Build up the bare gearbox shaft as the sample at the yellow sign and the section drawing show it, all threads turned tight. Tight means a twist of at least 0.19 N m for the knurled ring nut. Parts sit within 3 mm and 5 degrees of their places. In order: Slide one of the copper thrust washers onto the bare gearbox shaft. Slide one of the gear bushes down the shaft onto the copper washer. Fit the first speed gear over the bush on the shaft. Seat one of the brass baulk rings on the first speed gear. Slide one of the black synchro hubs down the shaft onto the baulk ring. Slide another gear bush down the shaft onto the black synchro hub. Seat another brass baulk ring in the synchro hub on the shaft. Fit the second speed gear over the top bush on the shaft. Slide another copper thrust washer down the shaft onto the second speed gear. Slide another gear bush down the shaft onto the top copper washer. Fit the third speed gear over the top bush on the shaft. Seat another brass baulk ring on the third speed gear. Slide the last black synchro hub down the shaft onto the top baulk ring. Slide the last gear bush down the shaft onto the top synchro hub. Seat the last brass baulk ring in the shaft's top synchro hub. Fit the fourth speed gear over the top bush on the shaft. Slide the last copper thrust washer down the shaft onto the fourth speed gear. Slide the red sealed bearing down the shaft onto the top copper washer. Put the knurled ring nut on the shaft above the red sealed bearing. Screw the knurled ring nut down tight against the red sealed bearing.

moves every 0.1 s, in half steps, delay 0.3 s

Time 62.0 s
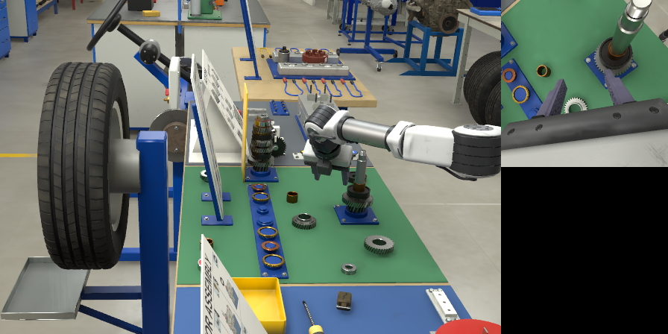C523 R553662614520582554594500465062e606604520

R400522553499482502500e452516584
R406524549499484502500e458520584
R419530544499486502500e464524580
R438530535501488503500e473522565
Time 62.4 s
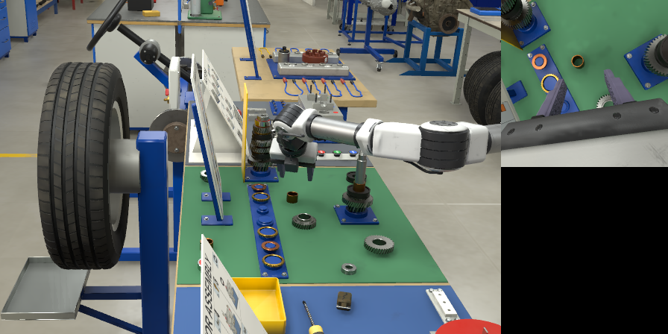C523 R532664623514582556597499478062e594607535

R460530522501492503500
R478524510499494502500
R491514505
hold
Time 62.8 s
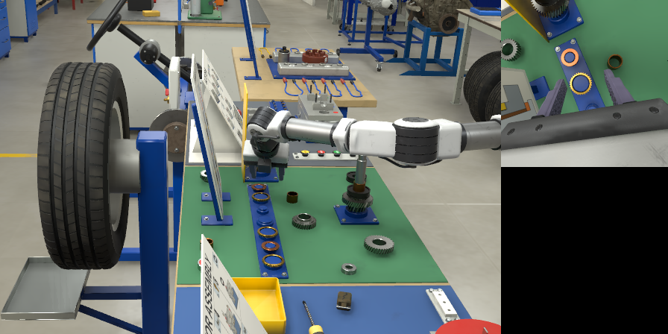C523 R514671632508582557599499488062e586612553

hold
hold
R500512500
R500526500
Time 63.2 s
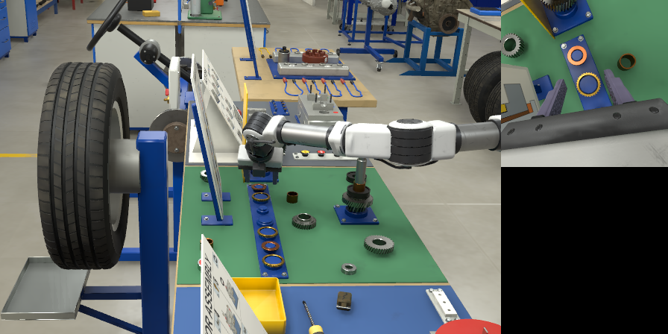C523 R513673633506582557599500490062e586613554

R501538503
R501540503
R502536501
R501528498
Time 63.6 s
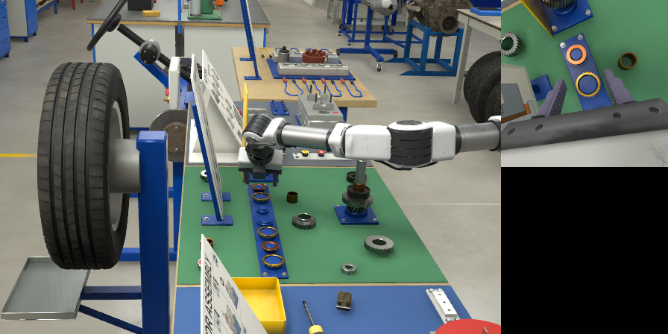C523 R513676633506582557599500490062e586614555

R498518499
R498510499
R500504500
hold
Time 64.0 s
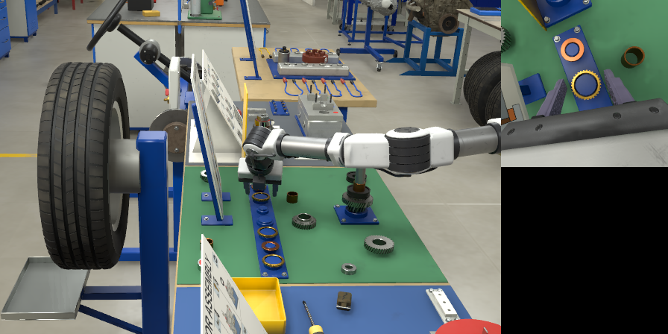C523 R513683634506582557599500489062e586619556

R500500500500500500460
R500500500500500500460
R500500500500500500460
R500500500500500500460
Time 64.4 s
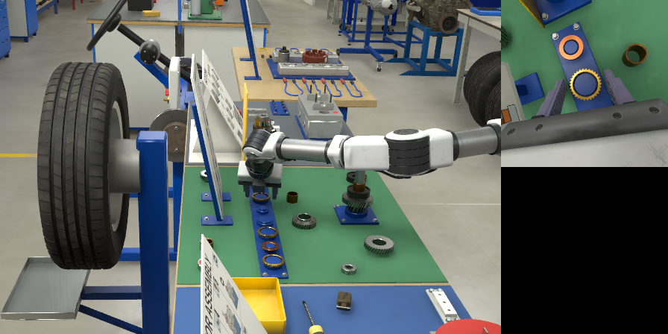C523 R513684634506582557599500490062e586619556

R500500500500500500490
R500500500500500500490
R500500500500500500490
hold
hold
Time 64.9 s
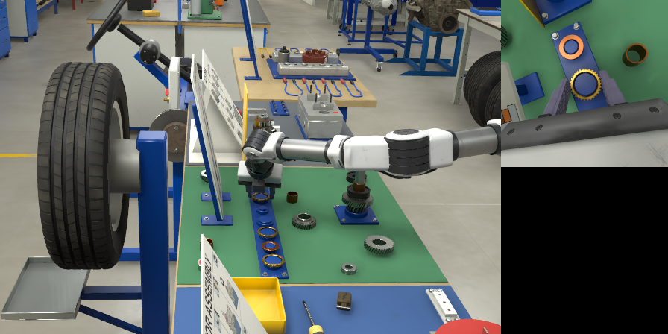C523 R513684634506582557599500489048e586619556

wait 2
R500480500
R502458501
R507430499500502500500
R514414497
R525404493500506500500
R537404489501508498500
R554412486501510498500e521446455
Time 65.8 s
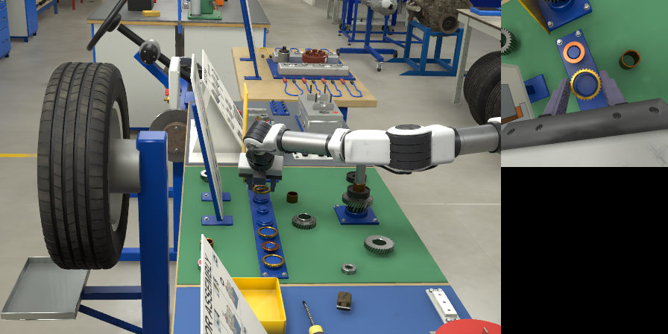C523 R514674633506582557599500489048e586612553

R567420485501512498500e528444449
R579432481500514500500
R587440478500514500500
R594450477501514498500
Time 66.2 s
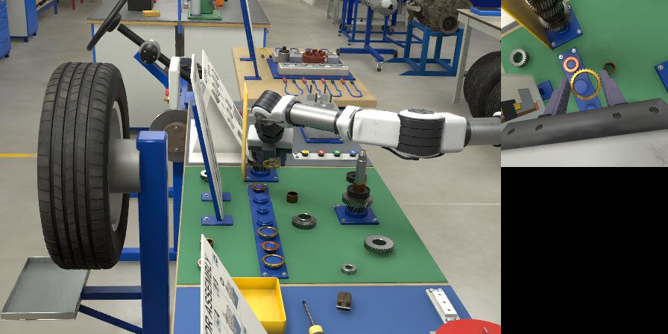C523 R521657632509582557599500485048e589604547

R599458476501516498500
R601466477501518498500
R601470475501516498500
R602476473501516498500
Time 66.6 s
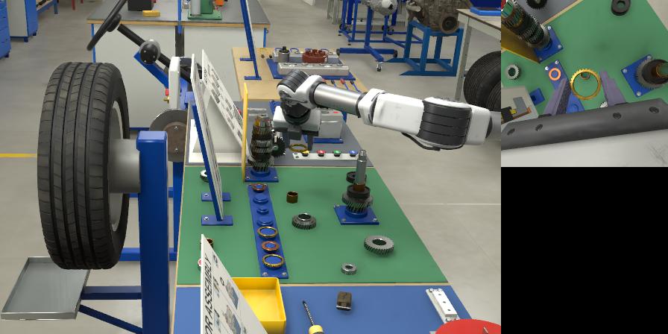C523 R538644628514582555597500476048e596595534

R600480474501516498500e545482454
R589490479501514498500
R574498483500512500500
R550510488500510500500
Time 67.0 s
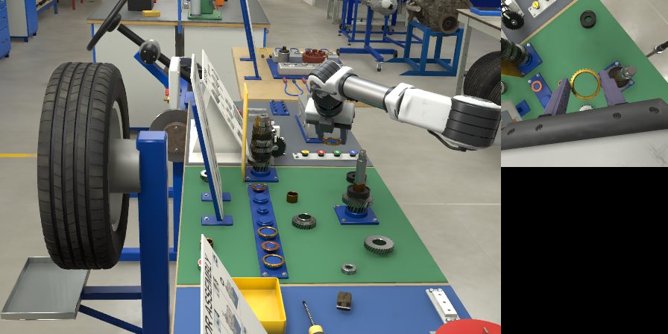C523 R559638623520582554594500465048e606591523

R529514493
R512512496
hold
hold
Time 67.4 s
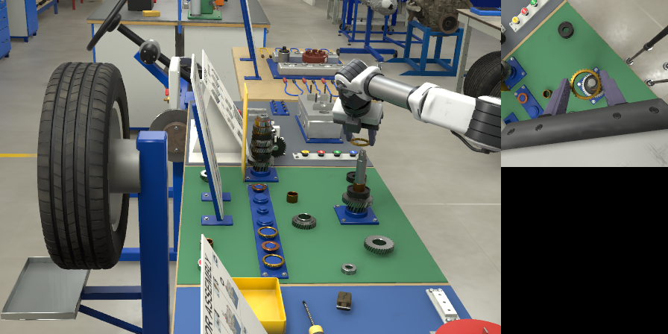C523 R575638619524582552590501457048e613590516

hold
R500514500
R499530502
R499552502501502498500
R500568500
